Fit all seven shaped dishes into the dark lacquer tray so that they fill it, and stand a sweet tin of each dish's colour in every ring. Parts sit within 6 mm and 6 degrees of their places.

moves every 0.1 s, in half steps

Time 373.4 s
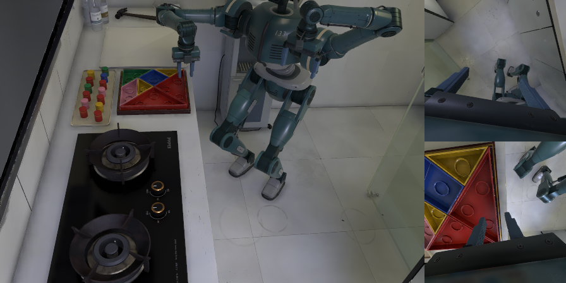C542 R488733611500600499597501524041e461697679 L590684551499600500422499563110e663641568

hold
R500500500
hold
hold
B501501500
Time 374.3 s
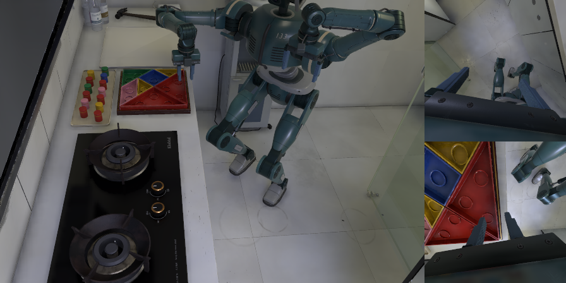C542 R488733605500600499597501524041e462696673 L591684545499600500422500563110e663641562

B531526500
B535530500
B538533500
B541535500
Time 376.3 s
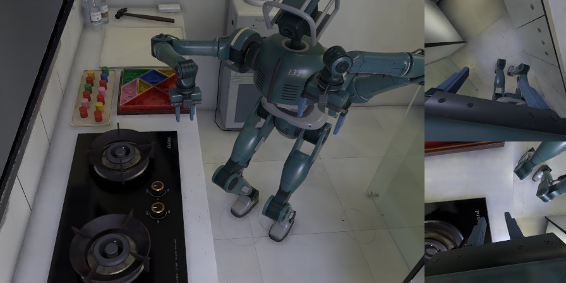C542 R490733536500600499597501524041e464696605 L593684477499600500422499563110e665641494

R456502523500498500500
R431502535
R417504543500498500500
R410506547500498500500
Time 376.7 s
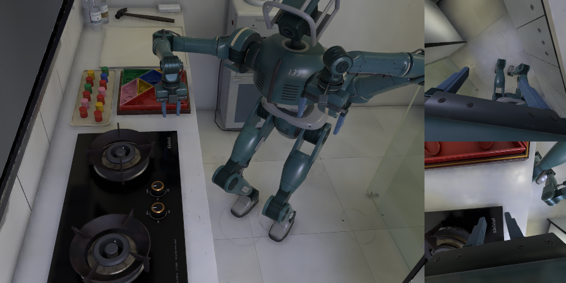C542 R477733543500600499597501525041e464697616 L593684477499600500422499563110e665641493

R408506549500496500500
R408504549501496501500
R407504550501496501500
R408504549500496500500
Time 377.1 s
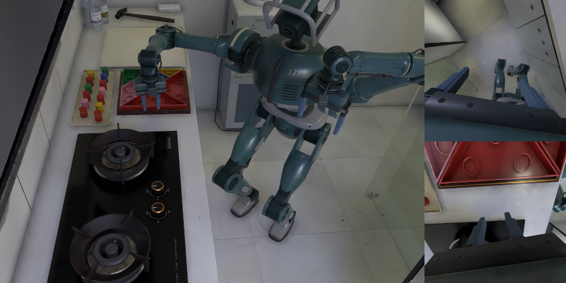C542 R457734553500600499596500528041e466697627 L593684477499600500422499563110e665641493

R407504547500496500500
R407504547501496501500
R408504549501496501500
R408504549500496500500
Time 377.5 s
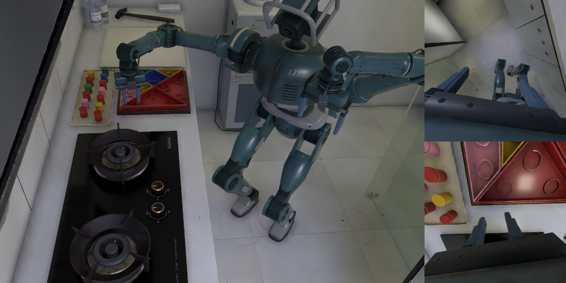C542 R434735565500600499595500531041e467697631 L593684477499600500422499563110e665641493

R408506546500496500500
R408506546501496501500e495494489
R407504547501496501500e493490481
R407504547
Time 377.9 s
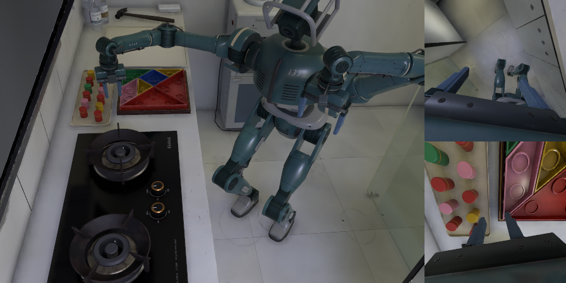C542 R414736575501600499594500534041e467696628 L593684477499600500422499563110e665641493

R414510543501496501500
R433514534
R453514523
R474510511
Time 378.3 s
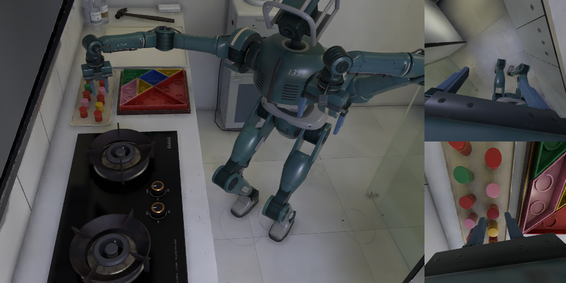C542 R401739582501600500594499535041e465696621 L593684477499600500422499563110e665641493

hold
hold
hold
R499514501
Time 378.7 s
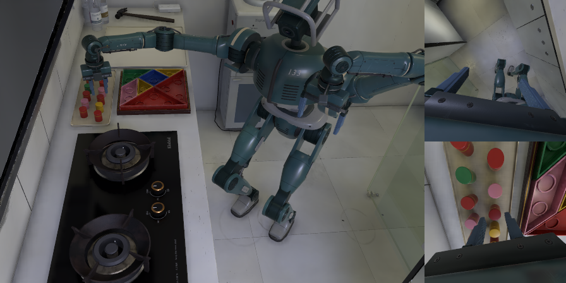C542 R401740582500600500594500535041e465696620 L593684477499600500422499563110e665641493

R497528503499500501500
R500536503
R501534501
R500522500
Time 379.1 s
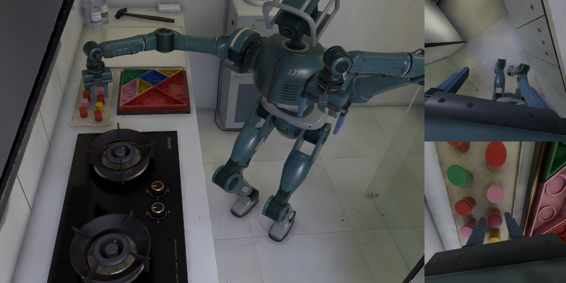C542 R401747582500600499594501535041e465698622 L593684477499600500422499563110e665641493

hold
hold
R501500499500500500485
hold
R500500500
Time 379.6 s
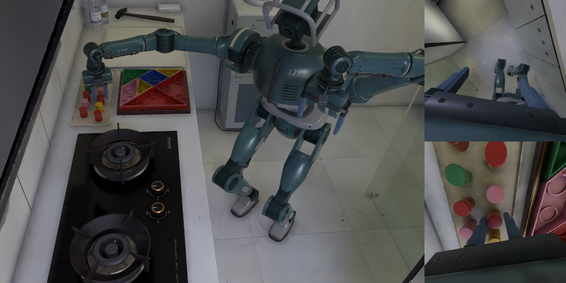C542 R401747582500600499594501535037e465699622 L593684477499600500422499563110e665641493

hold
R500496500
R499476499
R503454500
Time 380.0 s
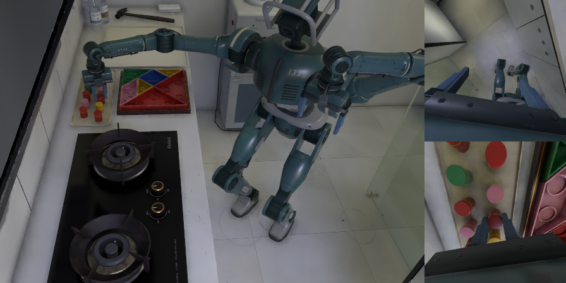C542 R401746582500600499594501535029e465698622 L593684477499600500422499563110e665641493

R522442509
R545442524
R567462538
R585482546
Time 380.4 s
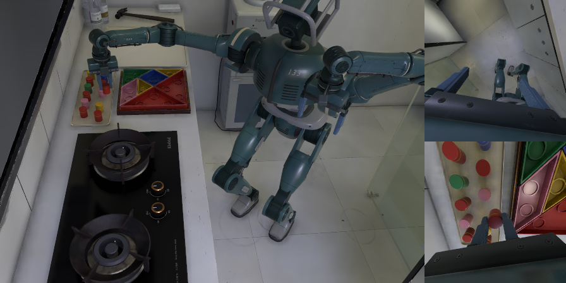C542 R409735587499600499594501535029e468695632 L593684477499600500422499563110e665641493

R594496549
R594500549
R594502549
R595502550
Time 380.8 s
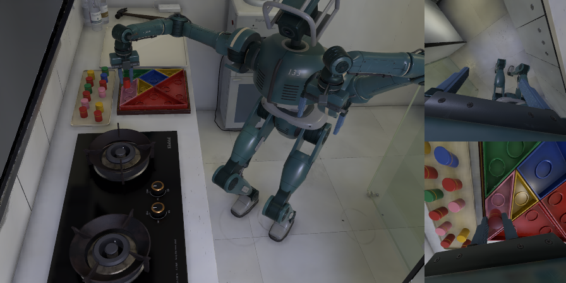C542 R429734597499600500594502535029e478694653 L593684477499600500422499563110e665641493

R594500549
R594502549e565496568
R594502549
R591500549
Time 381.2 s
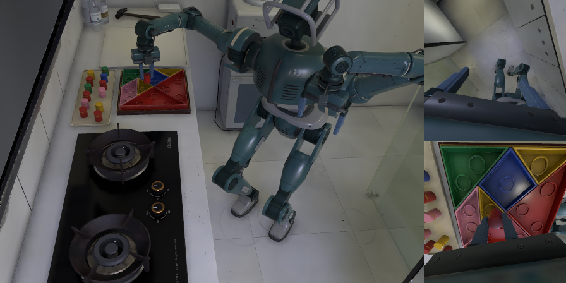C542 R449734608499600500594502535029e493693668 L593684477499600500422499563110e665641493

R591500549500500497500
R594500549e588500552
R592502548e591510546
R587506545
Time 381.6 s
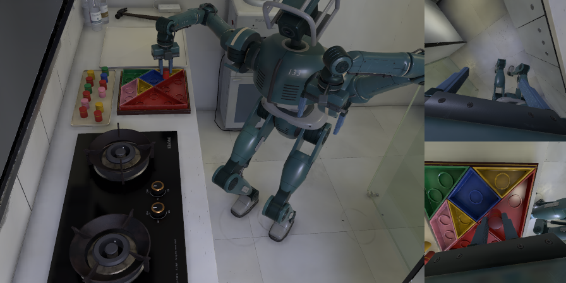C542 R468734619499600500594501535029e511693679 L593684477499600500422499563110e665641493

R567514536
R545520524
R521514510
R507506504
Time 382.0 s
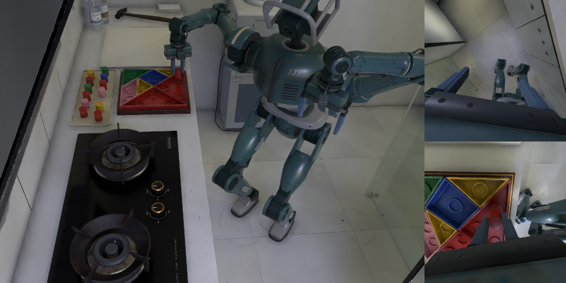C542 R479737624499600500594501535029e524694684 L593684477499600500422499563110e665640493

hold
R500500500
hold
R499510499
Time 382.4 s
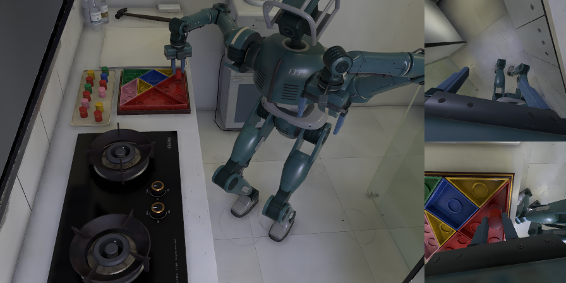C542 R479738624500600500594500535029e524694684 L593684477499600500422499563110e665640493

R499522499
R500526500
R501522501
R500518500
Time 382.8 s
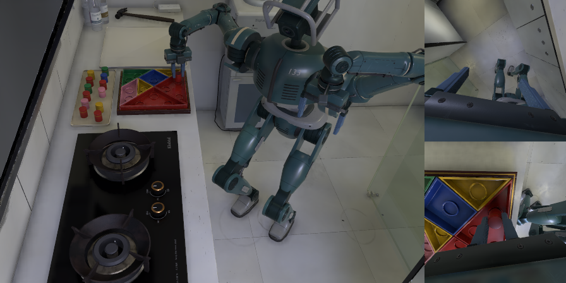C542 R479743624500600500594500535029e525694684 L593684477499600500422499563110e665640493

R500516500
hold
hold
hold
R500502500500500500512
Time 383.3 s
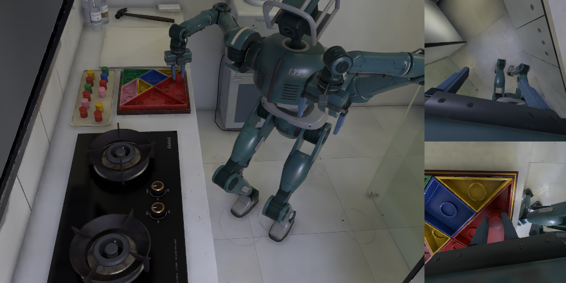C542 R479744624500600500594500535029e525694684 L593684477499600500422499563110e665640493

hold
hold
hold
R499486499e496506498
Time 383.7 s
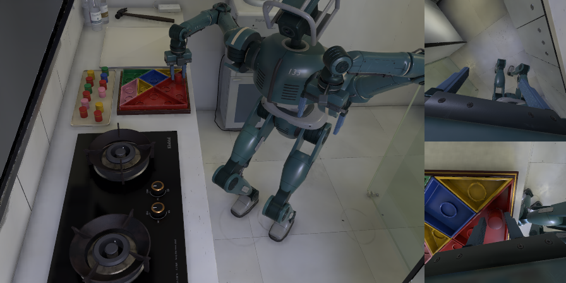C542 R479745624500600500594500535041e525694684 L593684477499600500422499563110e665640493

R493464498e487506495
R469456496501496501500
R434464494504490502500
R407480492507484502500
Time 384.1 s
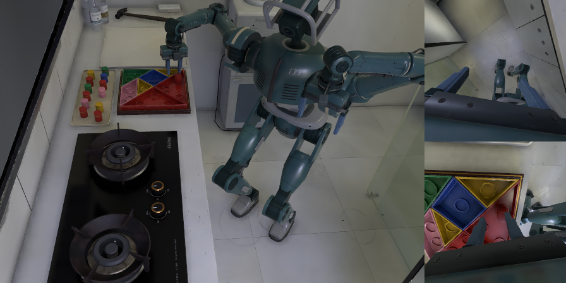C542 R472737624499600501592501538041e518693682 L593684477499600500422499563110e665640493

R394490490508480503500
R391498490510476504500e420498463
R391500490508474506500e425504459
R391500490508472506500e432504457
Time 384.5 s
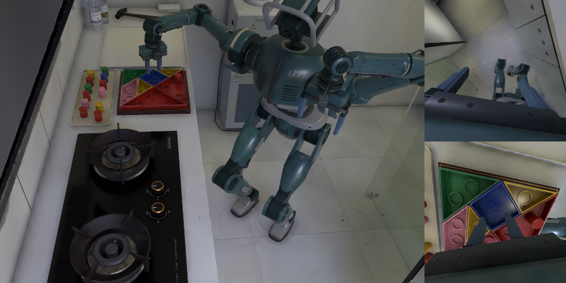C542 R452736622497600506586500551041e500693674 L593684477499600500422499563110e665641494

R388498490508472509500e433502453
R390500492510472510500
R388500490510472510500
R391502490508472509500
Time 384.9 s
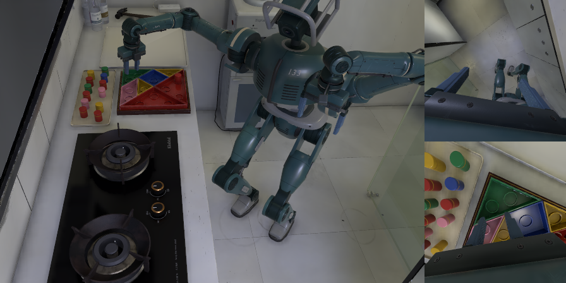C542 R425735619489599511572500569041e486693663 L593684477499600500422499563110e665641493

R390500489507472510500
R388498490508472512500
R388498490508472512500
R390500492507474510500
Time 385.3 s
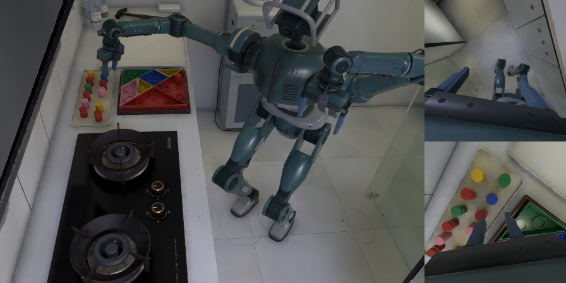C542 R405735617482597513558500581041e475695649 L593684477499600500422499563110e665641493

R391504490504478510500
R408510491504482507500
R436520494504488507500
R463518499503492506500
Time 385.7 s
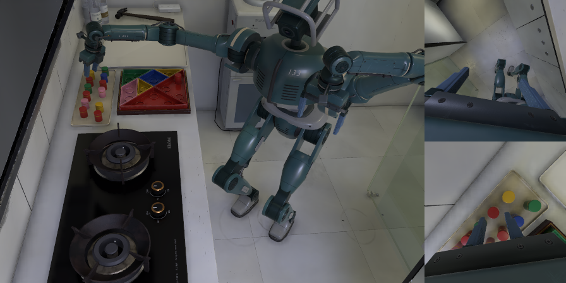C542 R384738614475596512545500589041e468696632 L593684477499600500422499563110e665641493

R484510504
hold
R499500501
hold
hold
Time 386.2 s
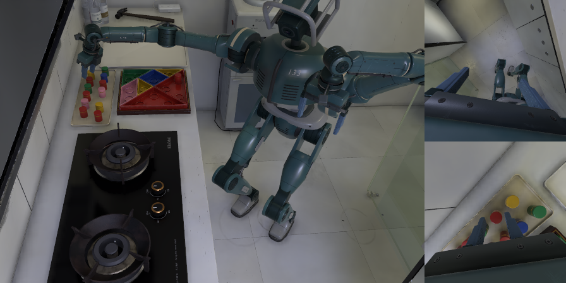C542 R382739614474596512544501590041e467697630 L593684477499600500422499563110e665641493

R500514500
R499526501
R499534501
R500534500
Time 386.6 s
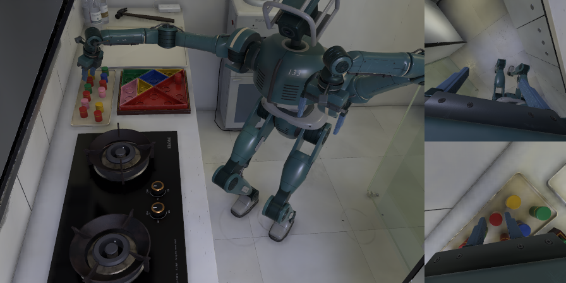C542 R381744614474596512544501590041e467698631 L593684477499600500422499563110e665641493

R500522500
R500508500
hold
R500500500500500500485
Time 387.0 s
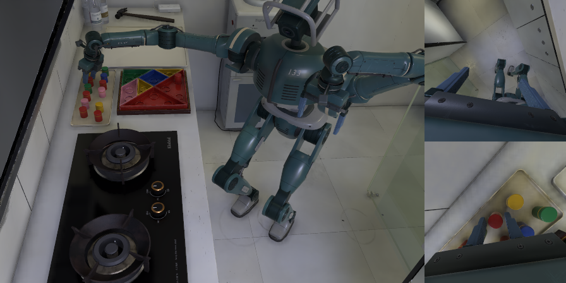C542 R381747614473596512544501590041e467699631 L593684477499600500422499563110e665641493

hold
hold
hold
R500496500
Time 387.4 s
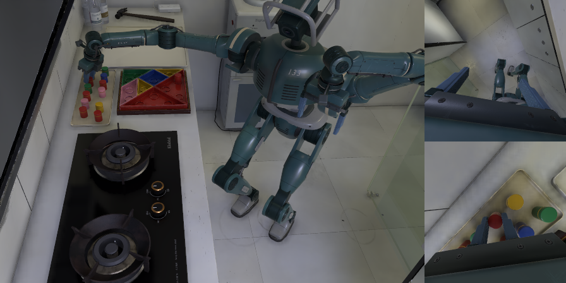C542 R381747614473596512544501590029e467699631 L593684477499600500422499563110e665641493

R501476499
R506454497500502500500
R526440495500508500500
R550442491500514500500
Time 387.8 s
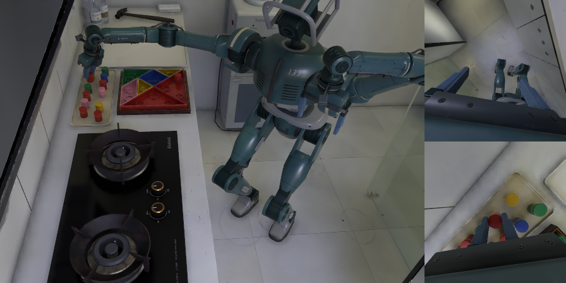C542 R384738614474596513546501589029e468697633 L593684477499600500422499563110e665641493

R575462486500522500500
R594484483500528500500
R605498483500530500500
R605502483499532499500
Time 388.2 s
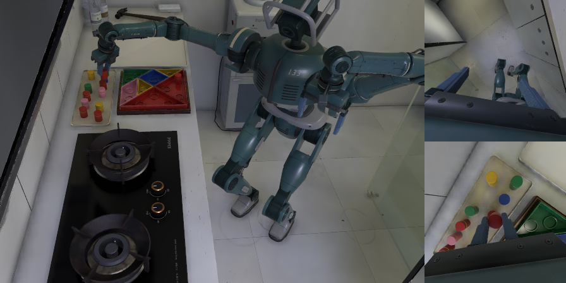C542 R402733611476595518561501579029e474696646 L593684477499600500422499563110e665641493

R608502480499534499500
R607502481500536497500
R607502481500536497500
R608502480499538499500
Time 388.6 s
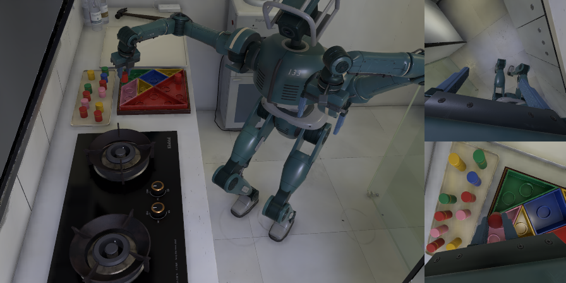C542 R425733607481596523579501561029e479694654 L593684477499600500422499563110e665641493

R608500480499538499500
R608500480499536499500
R605502480500536497500
R605502480500536497500
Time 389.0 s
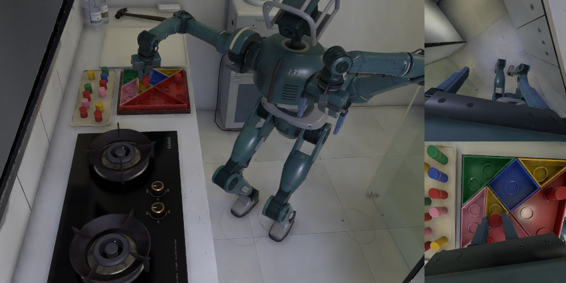C542 R445733603487596526591502541029e481693657 L593684477499600500422499563110e665641493

R605502480499534499500
R605502480499532499500
R605504480500530497500
R600506480500526497500
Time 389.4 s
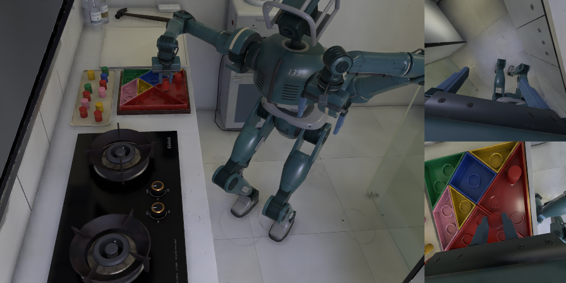C542 R467733599493596528598501518029e481693657 L593684477499600500422500563110e665641493

R577514485500518497500
R553520489
R528516495499504499500
R509506497500502500500
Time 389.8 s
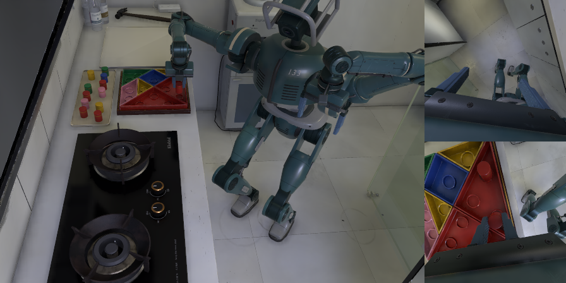C542 R482737596497596529600501507029e480694655 L593684477499600500422499563110e665641493

R501500499
hold
R500502500
R500512500
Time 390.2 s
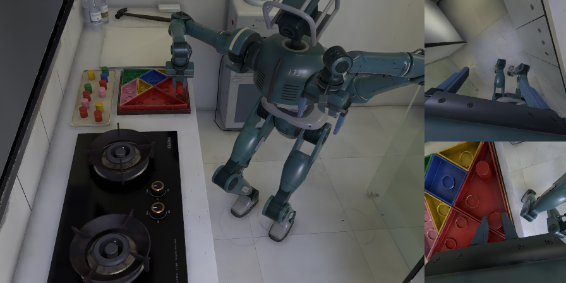C542 R482737596497596529600501507029e480694655 L593684477499600500422499563110e665641493

R499522499
R499524499
R500522500
R501520501
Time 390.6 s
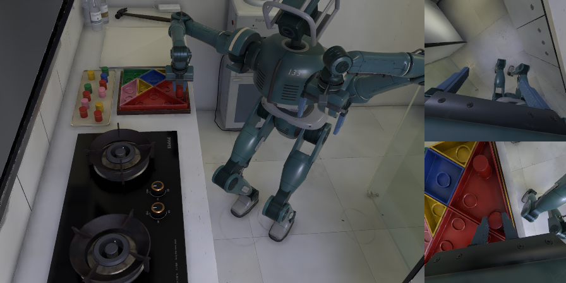C542 R482741596497596529600501507029e480694655 L593684477499600500422499563110e665641493

R500516500
hold
R500502500
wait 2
R500500500500500500512
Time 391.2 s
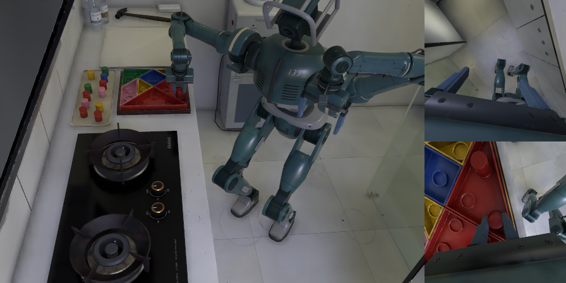C542 R482744596497596529600501507029e480694655 L593684477499600500422499563110e665641493

hold
hold
hold
R497488500
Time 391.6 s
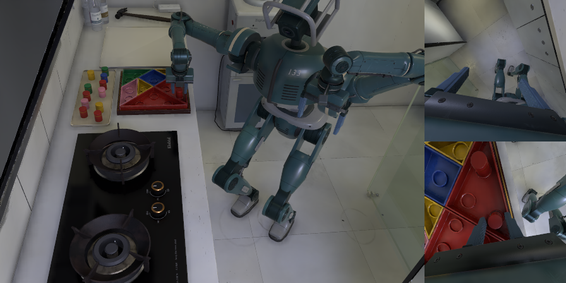C542 R482744596497596529600501507041e480694655 L593684477499600500422499563110e665641493

R492468497
R469458488500496500500
R437466477497486500500
R410480469494478500500
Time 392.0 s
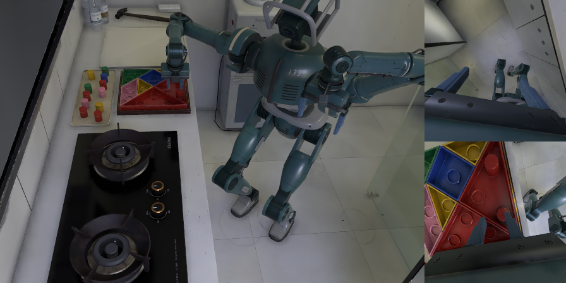C542 R475736593496596528599501511041e478695653 L593684477499600500422499563110e665641493

R399492466493474498500
R398498468493470498500
R396500466493466498500
R398502465492464500500
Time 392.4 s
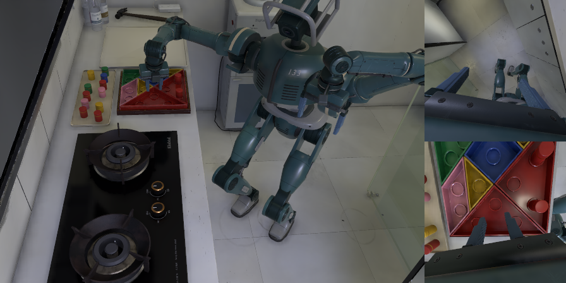C542 R453735586493597522595500532041e474697646 L593684477499600500422499563110e665641493

R398502465490464498500
R398502465492464497500
R398500465492464497500
R398500465493464496500e477500444
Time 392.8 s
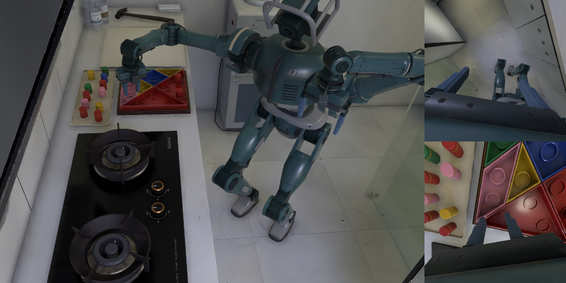C542 R431735579491599513583500556041e469699637 L593684477499600500422499563110e665641493

R399500466494466497500
R399502466494468497500
R402506466494470497500
R416514472496476498500
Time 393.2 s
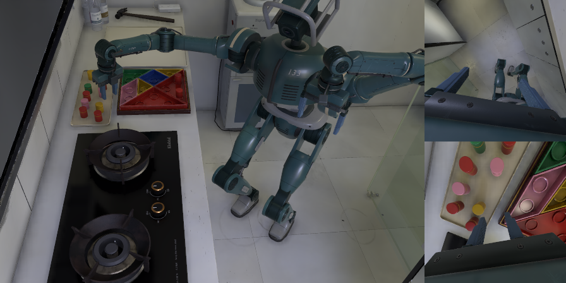C542 R411736572493600507568500573041e465698621 L593684477499600500422499563110e665641493

R441522482497484500500
R466522491499492501500
R485512495
hold
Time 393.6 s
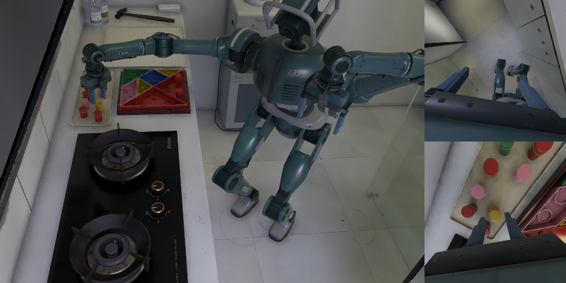C542 R402739569493600505562500578041e464698612 L593684477499600500422499563110e665641493

hold
hold
R500514500
R500528500
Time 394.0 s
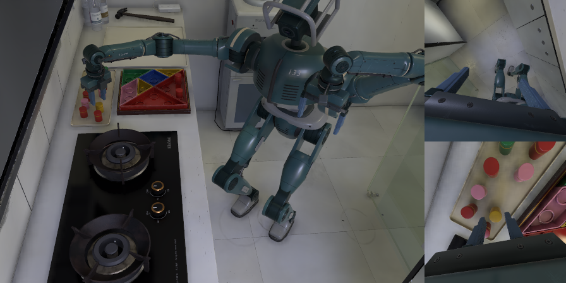C542 R402740569493600505562501578041e464699612 L593684477499600500422499563110e665641493

R499536501
R501536501
R500522500
hold
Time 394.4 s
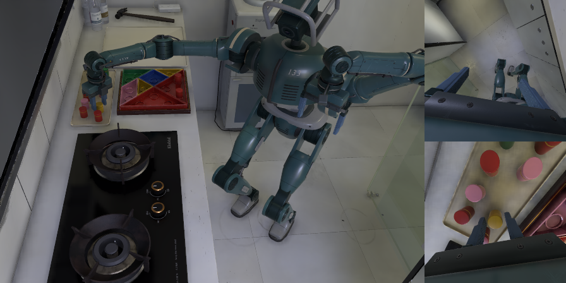C542 R402747569493600505562501578041e464701613 L593684477499600500422499563110e665641493

hold
R500498500500498500485
hold
hold
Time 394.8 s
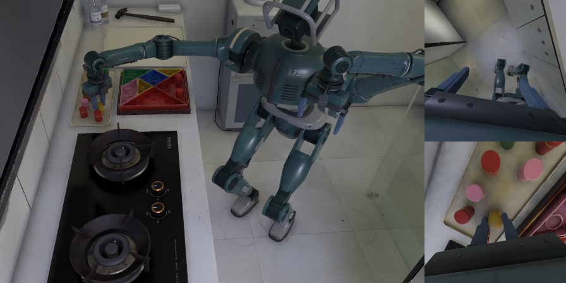C542 R402747569493600505562501579029e464701613 L593684477499600500422499563110e665641493

hold
R500496500
R500476500
R504452502
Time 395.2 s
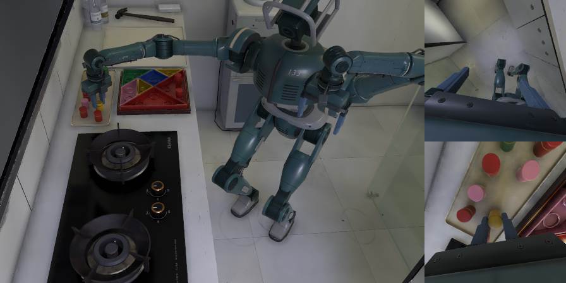C542 R402744569493600505562501579029e464701613 L593684477499600500422499563110e665641493

R521440519
R540442542
R559464562
R573486574
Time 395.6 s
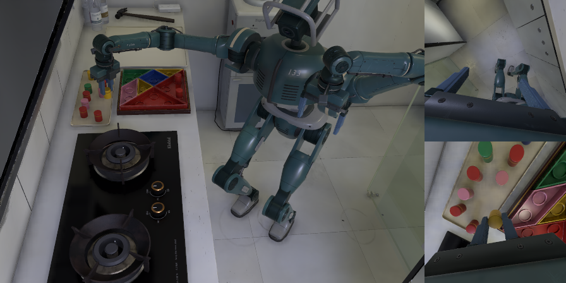C542 R412734579492600505562501579029e466698626 L593684477499600500422499563110e665641493

R577500578
R579502580
R579500577
R579500577
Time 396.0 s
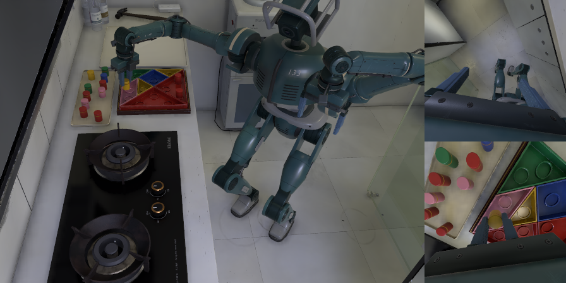C542 R428734596492600505561501579029e476696649 L593684477499600500422499563110e665641493

R577500578
R577502578
R579502580e584478580
R579502580e592482573
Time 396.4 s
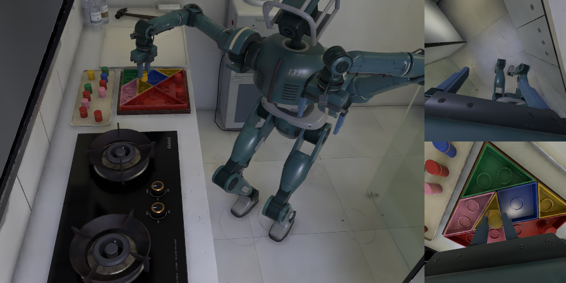C542 R445734613492600505562501579029e492690667 L593684477499600500422499563110e665641493

R576500577
R577500578
R575502575
R570506571e602500538
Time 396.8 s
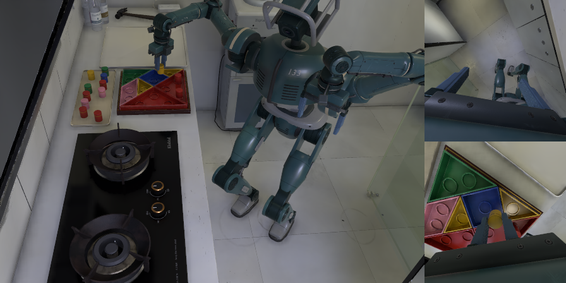C542 R461734629492600505562501579029e514686680 L593684477499600500422499563110e665641493

R555514555
R539520538
R519514517
R506504506
